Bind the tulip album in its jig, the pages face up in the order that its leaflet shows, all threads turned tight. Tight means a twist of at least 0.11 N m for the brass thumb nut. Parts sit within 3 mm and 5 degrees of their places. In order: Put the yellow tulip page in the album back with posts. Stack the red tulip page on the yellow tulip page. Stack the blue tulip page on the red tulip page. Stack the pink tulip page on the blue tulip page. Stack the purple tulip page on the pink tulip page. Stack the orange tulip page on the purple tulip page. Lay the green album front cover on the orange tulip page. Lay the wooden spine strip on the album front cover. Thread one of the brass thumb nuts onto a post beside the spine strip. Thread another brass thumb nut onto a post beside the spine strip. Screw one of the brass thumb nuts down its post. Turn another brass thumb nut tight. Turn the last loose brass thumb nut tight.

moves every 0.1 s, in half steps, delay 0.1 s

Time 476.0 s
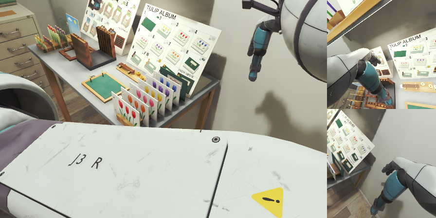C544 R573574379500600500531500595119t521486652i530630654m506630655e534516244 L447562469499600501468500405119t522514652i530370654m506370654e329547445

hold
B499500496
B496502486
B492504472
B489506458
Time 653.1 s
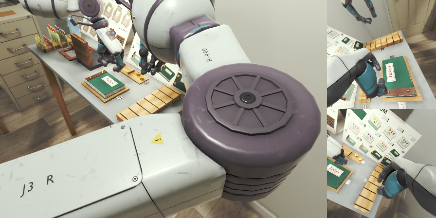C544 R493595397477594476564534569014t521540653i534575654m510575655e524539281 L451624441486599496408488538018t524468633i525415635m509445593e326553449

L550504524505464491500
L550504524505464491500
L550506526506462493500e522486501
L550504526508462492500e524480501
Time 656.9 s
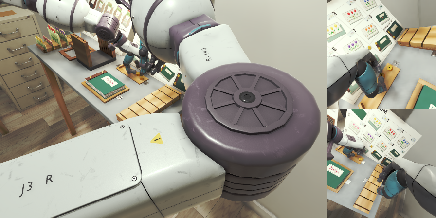C544 R493595397477594476564534569014t521540653i534575654m510575655e524538281 L478638454500600500404500471005t524462633i527428635m509445589e343550451

Lt500495499i500505499m500500496
Lt501494498i501505498m500500496
L500498500
L500480500t501494498m500500496
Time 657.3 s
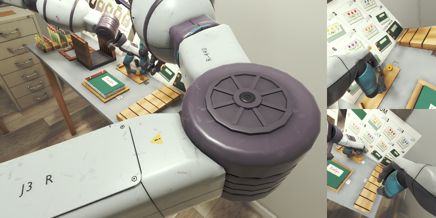C544 R493595397477594476564534569014t521540653i534575654m510575655e524538281 L478638454500600500404500471004t524461633i527428636m509445584e343550451

L498456501
L488440498m500500496e474476496
L470440496e463476494
L440456491e434490493
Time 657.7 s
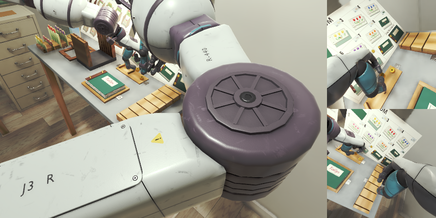C544 R493595397477594476564534569014t521540653i534575654m510575655e524538281 L476628454500600500404500471004t524461633i527428636m509445580e338546450

L412480488e409506491
L400492486e395528488
L398498485e389546484
L400500486
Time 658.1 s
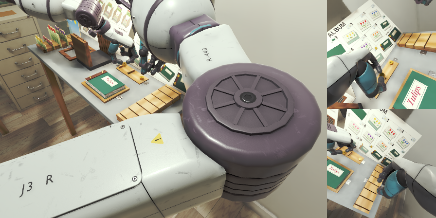C544 R493595397477594476564534569014t521540653i534575654m510575655e524538281 L457624451500600500404500471004t524461633i527428636m509445579e316552447

L410502488
L433506490
L458512494
L481510497
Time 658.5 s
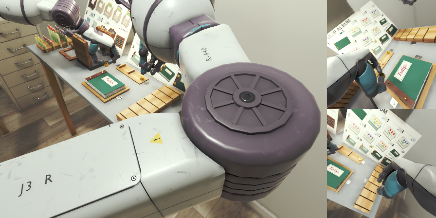C544 R493595397477594476564534569014t521540653i534575654m510575655e524538281 L440625449500600500404500471004t524461633i527428636m509445579e301558443

hold
hold
hold
L497504497
